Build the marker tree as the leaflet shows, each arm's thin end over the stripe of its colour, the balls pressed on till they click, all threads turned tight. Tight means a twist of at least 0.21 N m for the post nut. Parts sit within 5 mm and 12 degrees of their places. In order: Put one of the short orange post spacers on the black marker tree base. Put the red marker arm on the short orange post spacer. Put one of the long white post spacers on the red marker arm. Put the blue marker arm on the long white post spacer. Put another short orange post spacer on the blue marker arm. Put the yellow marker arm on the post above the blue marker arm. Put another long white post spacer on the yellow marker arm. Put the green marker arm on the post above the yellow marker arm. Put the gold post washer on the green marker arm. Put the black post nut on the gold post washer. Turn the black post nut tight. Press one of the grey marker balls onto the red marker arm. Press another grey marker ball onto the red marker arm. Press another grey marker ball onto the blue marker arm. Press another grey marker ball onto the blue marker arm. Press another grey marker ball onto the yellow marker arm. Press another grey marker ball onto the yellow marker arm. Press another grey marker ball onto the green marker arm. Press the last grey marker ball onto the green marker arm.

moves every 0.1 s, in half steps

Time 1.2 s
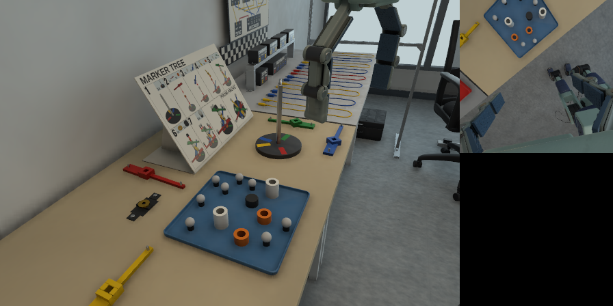C531 R537539343500600500576500565138e619437334

hold
B501502502
B504507507
B508515514
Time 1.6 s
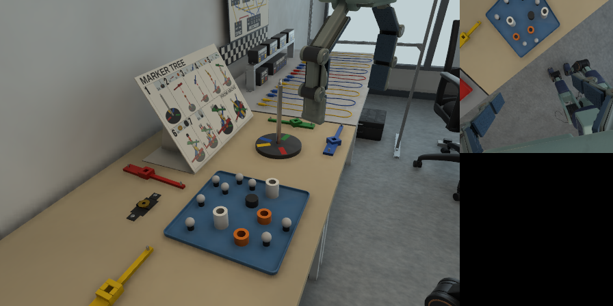C531 R535539341500600500575500566138e617437334

B512522521
B514527527
B516531531
B517533532
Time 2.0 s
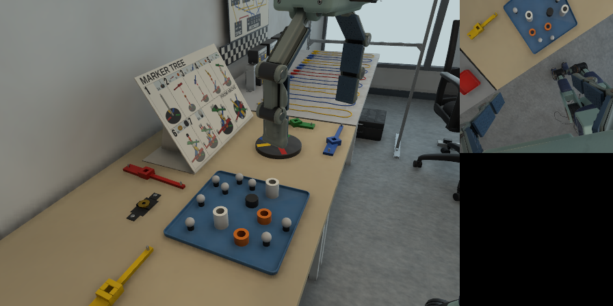C531 R520539329500600500570500572138e604437329

B518533532
B517532531
B515529529
B512523524
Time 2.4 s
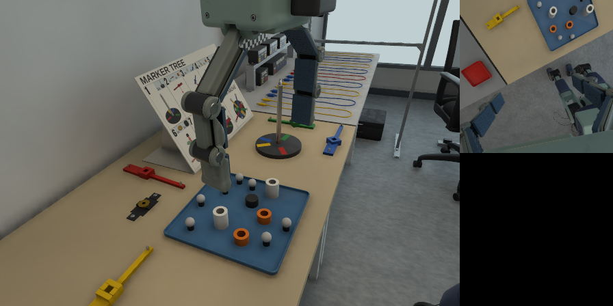C531 R506539314500600500563500578138e589437322

B509518518
B506511511
hold
hold
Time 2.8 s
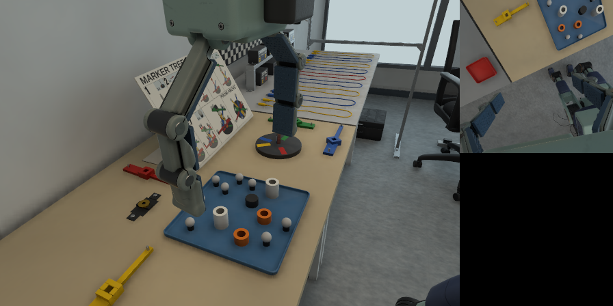C531 R501539309501600500560500580138e583437318

hold
hold
hold
hold
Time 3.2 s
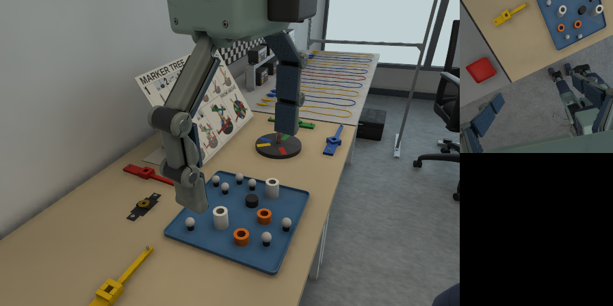C531 R502539310500600500561500580138e583437318

R500502502500500500460
R499508508500500500460
R499516516500502500460
R497534530504510503460
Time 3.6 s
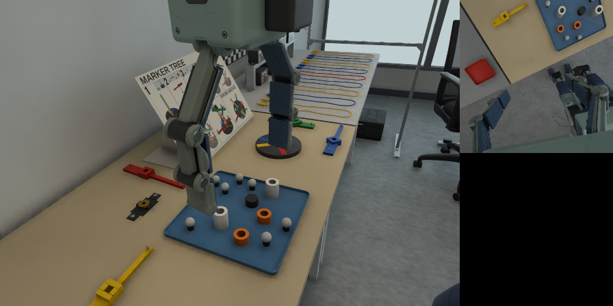C531 R501542312500600500562500579111e582437319

R492552543507520507460
R491568553510534510460
R492576557514546513460
R492580557518550513465
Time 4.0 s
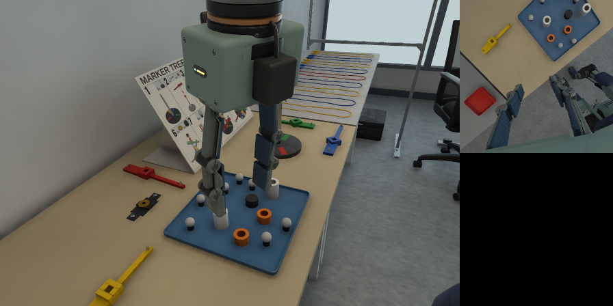C531 R500557324494599510581499558053e578438319

R490576555520552512500
R491576553521552510500
R491576551521552510500
R491576551523552508500
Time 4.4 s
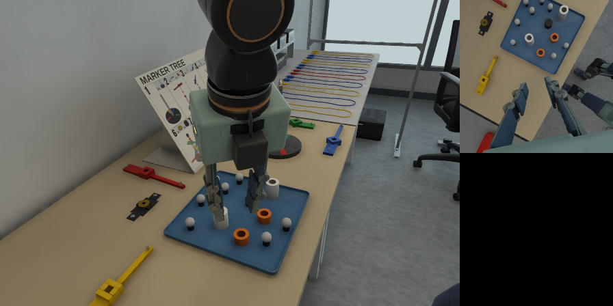C531 R498574336495596527598499522039e565443315

R493578552524554504500
R493578552524552502500
R493580554524552500500
R495578550520546499500
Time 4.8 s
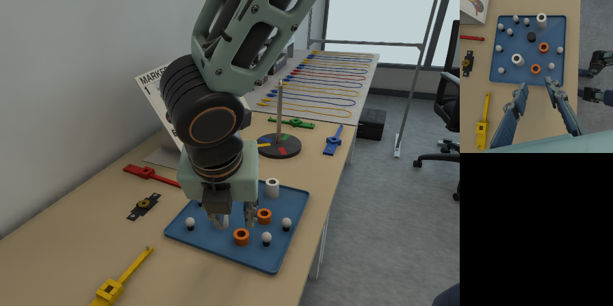C531 R496592347509590543598498482039e545457306

R500576547516538499500
R503564539513526498500
R505552529506514499500
R504534521
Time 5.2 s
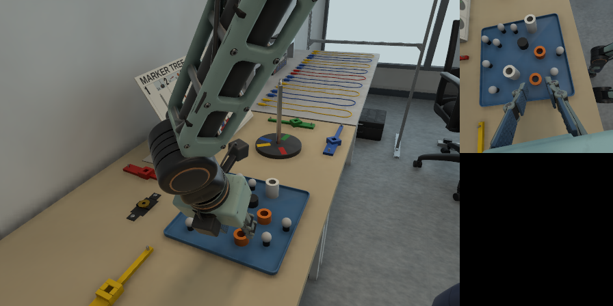C531 R497605355519586547594498465039e532472304

R504520513
hold
R500502500
hold
hold
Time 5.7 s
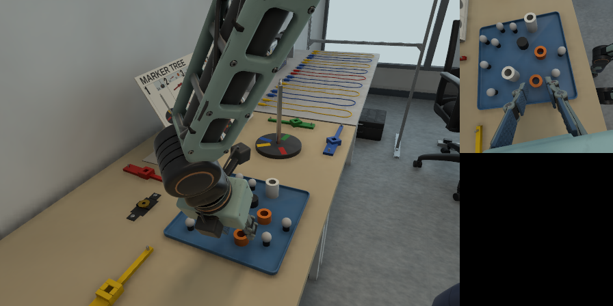C531 R497607356518587547594499466039e531474304

R500508502
R501516506
R504524513500500502500
R505528517
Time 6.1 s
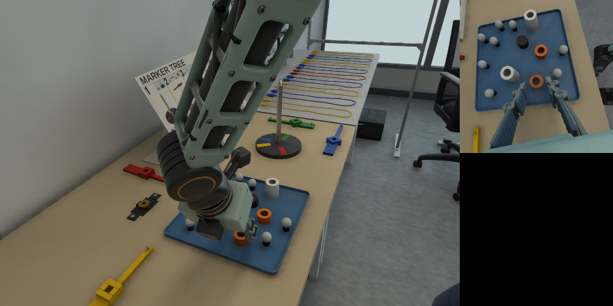C531 R498610357518587547594499466039e529476304

R504522513
R501514506500500500480
R501508504
hold
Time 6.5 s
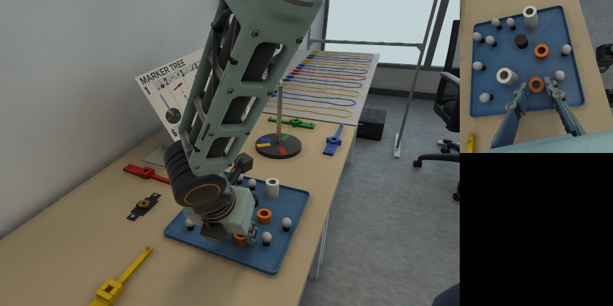C531 R498614359518587547594499466034e527479305

hold
hold
R500488500
R502472502
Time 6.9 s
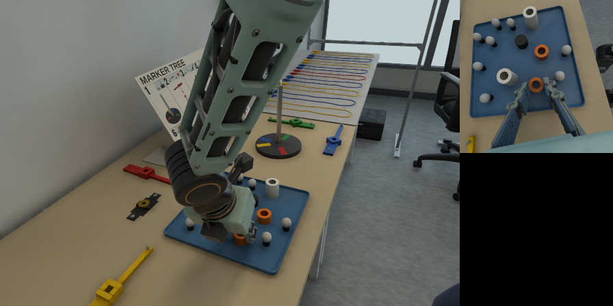C531 R498613360517587547594499466031e528478305

R507450516500502500500
R518434534500504500500
R530426560500506500500
R537422581500508498500
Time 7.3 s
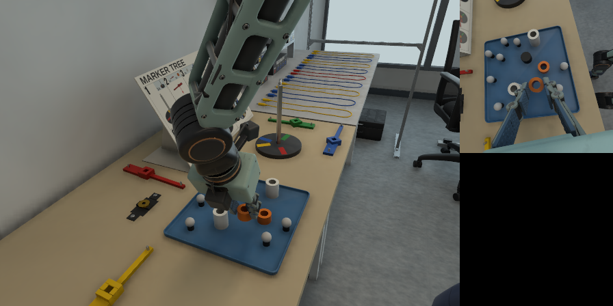C531 R502600367518587546593500464031e535468310

R536424596500508498500
R535430600500508500500
R534432605500508500500
R532434605500508498500
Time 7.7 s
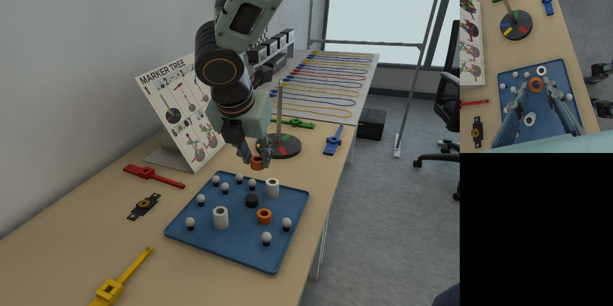C531 R509583389521587544591500458031e543458322

R532436607502508498500
R532438609502508500500
R531438611502508500500
R532440609500508500500
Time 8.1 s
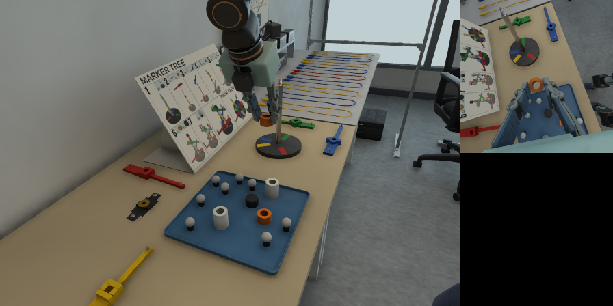C531 R516570413524587543588500453031e548455333

R531440611502510500500
R531444613502508500500
R529448611502508500500
R528454606502508500500
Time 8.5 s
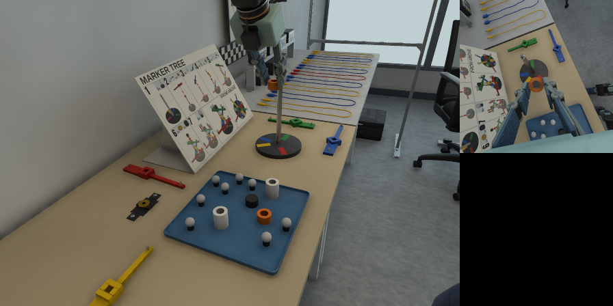C531 R523557437526587541585500447031e551456345

R526464594502506500500
R521478577502504500500
R515500555502504498500
R510520536
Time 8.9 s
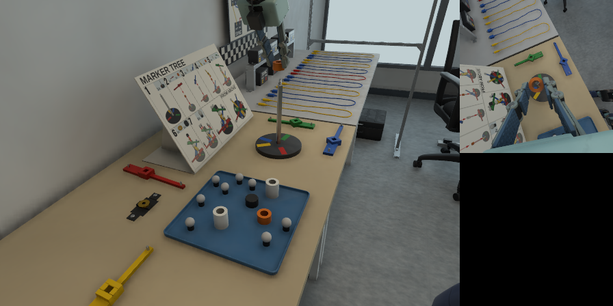C531 R528552455528587540582500443031e551461356

R503528519
R501522506
R500512500
R500504498500500502500
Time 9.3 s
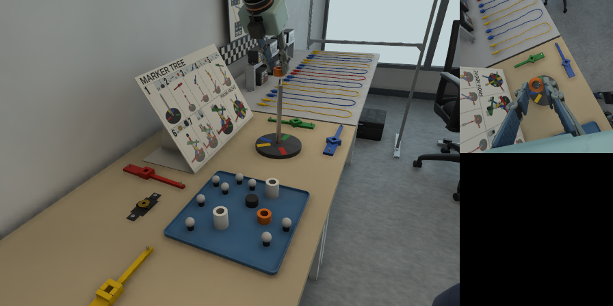C531 R528557457529587541582500443031e549464358

hold
hold
R504510501
R506520501
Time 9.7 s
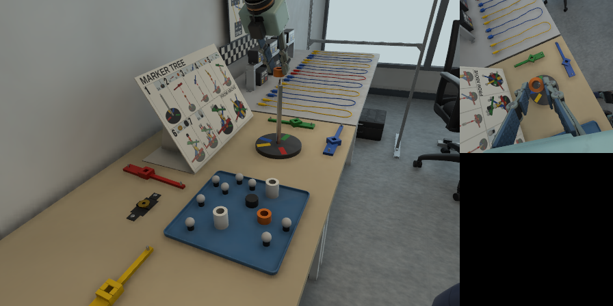C531 R528558457528587540582500443031e549464358

R506528501500500498500
R502530500e496510510
R498536500500500500500
R500544500
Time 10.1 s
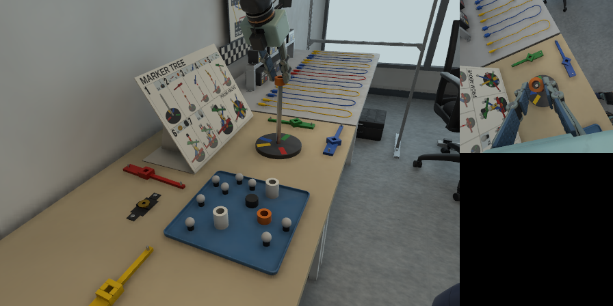C531 R529565457529587540582499443031e548466360

R500564500
R500582500
R500598500
R498606500
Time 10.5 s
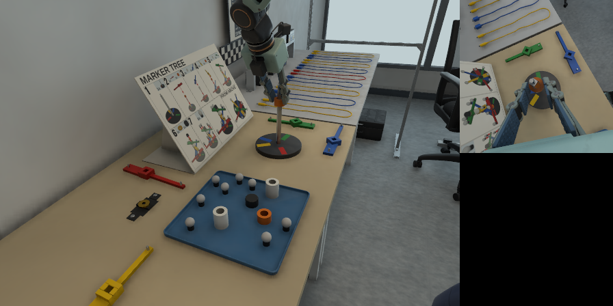C531 R529579457529587540582499442031e543474363

R500608500
R500604500
R500586500
R498568500
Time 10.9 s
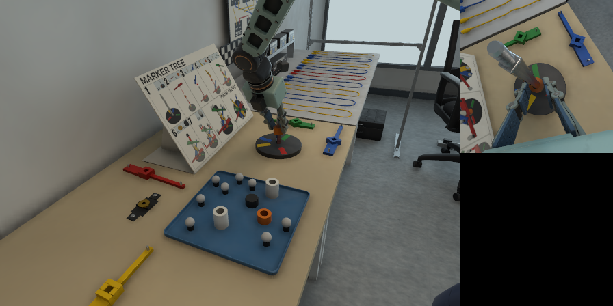C531 R529604457529587540582499442031e537487367

R500546500
R500526500500500500510
R500510500500500500509
R500504500
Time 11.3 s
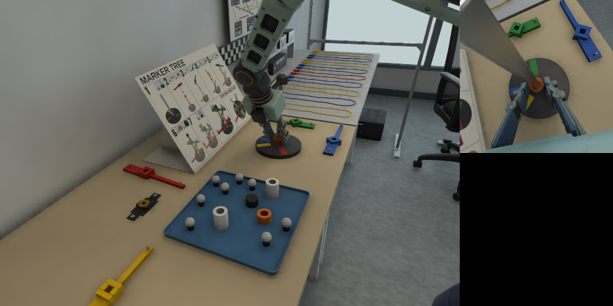C531 R529611457529587540582499442040e535492368

R500502500
hold
hold
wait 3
Re483510483
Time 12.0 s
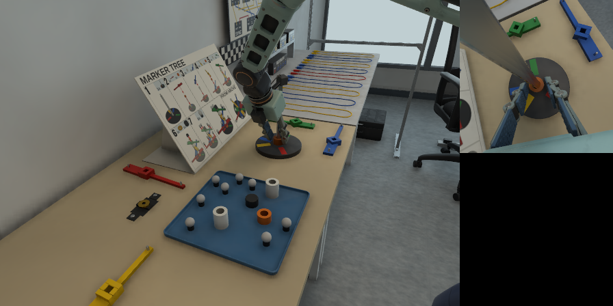C531 R529611457529587540582499442040e535492369

Re469520466
Re467526466
Re471526469
Re473528469
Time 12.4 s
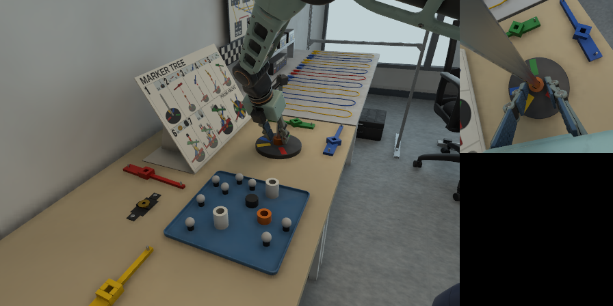C531 R529611457529587540582499442040e529497362

Re473532467
Re473536467
Re475538469
Re475544467
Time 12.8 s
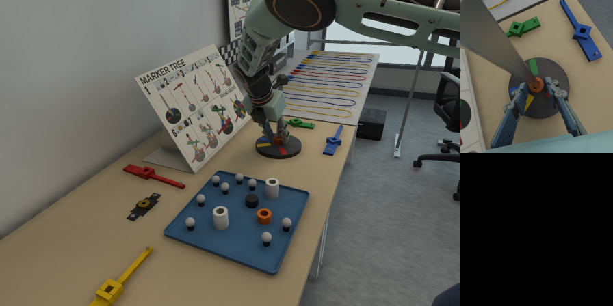C531 R529611457529587540582499442040e523505355

Re477548470
R500500500e479552468
Re482552473
R498500500
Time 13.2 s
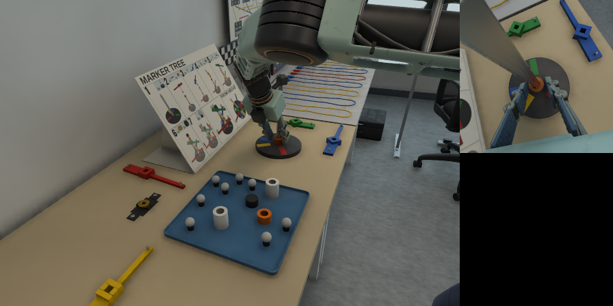C531 R529611457529587540582499442040e519516349

Re497510493
hold
hold
hold
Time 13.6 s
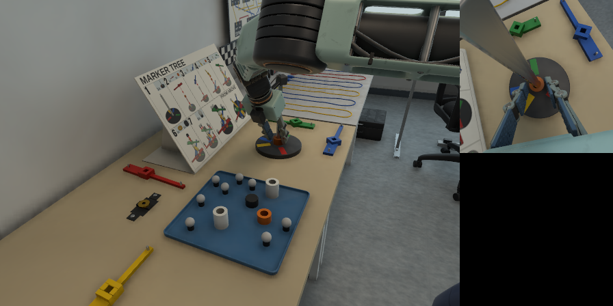C531 R529611457529587540582499442040e518517348

R497488493
R492476486
R481464478500496500500
R471460471500490500500
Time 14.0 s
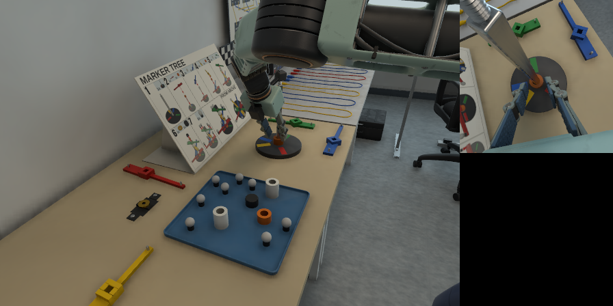C531 R527607454528587540582499443040e518513345

R447460454500480502500e493460448
R423466440498466502500e493458434
R404474433498456500500
R395482429496450499505
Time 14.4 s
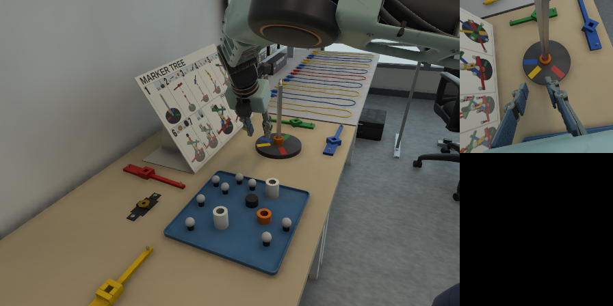C531 R511599442517587545594500465040e517504332

R389488428496444499500
R386488431496442501500
R384490433496440501500
R383494437496438499500e514464492
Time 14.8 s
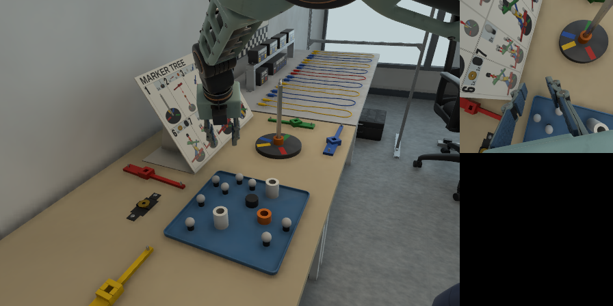C531 R487597427497589546600500508045e519492324

R380496441496434499500e513470508
R381500449496434499500
R390504469496436501500
R399508486496440501500
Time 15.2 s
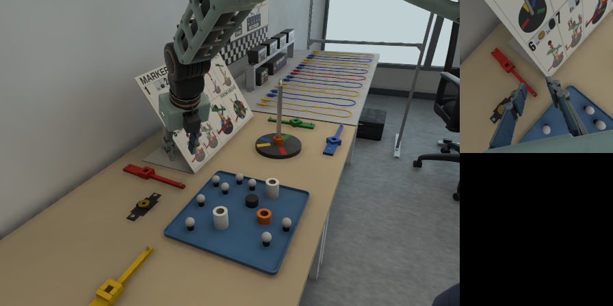C531 R461597415477590537584499555045e522488329

R413514507496444499500
R427520524498450500500
R443522535498462502500
R457524535498472502500
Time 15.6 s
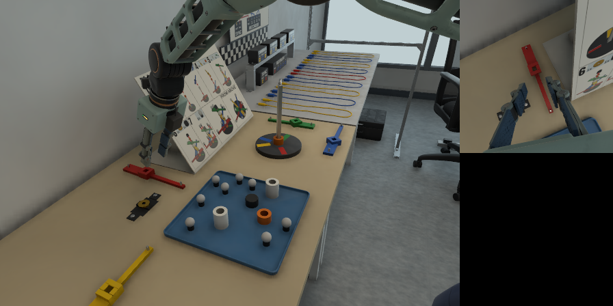C531 R445600418467591526561499579045e522496345

R469530529498482502500
R478532523498490502500
R485528514500494502500
R490522508
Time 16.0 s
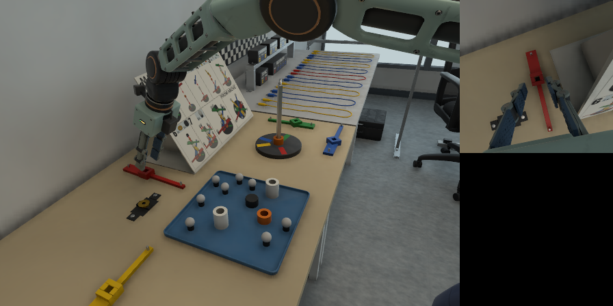C531 R438606423464591520550501587045e522506354

hold
R500504502
hold
hold
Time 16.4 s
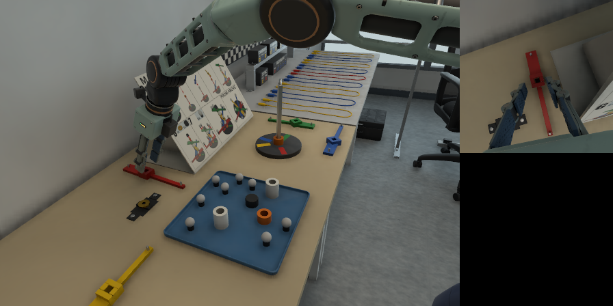C531 R438608424463591521550501587045e522508355

hold
hold
R498508502
R493518505
R490532508
